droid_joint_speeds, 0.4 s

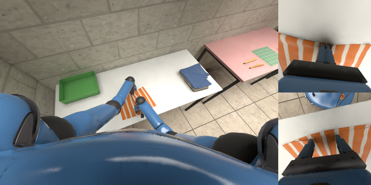R joints -39 4 83 0 -86 13, 372 19 31, 0 0 -100, -43 90 0, 72. L joints -11 26 48 0 -74 -143, 558 122 14, 0 1 -100, 43 -90 -1, 4. Torso joints 807. Base. Head 5 62. Camera 94 5 914, 47 4 -88, 9 -100 0

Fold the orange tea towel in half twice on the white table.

[-0.06, 0.03, -0.05, -0.02, 0.02, 0.06, 0.42, 0.00, 0.00, 0.00, 0.00, 0.00, 0.00, 0.95, 0.000, 0.000, 0.000, 0.000, 0.00, 0.00]
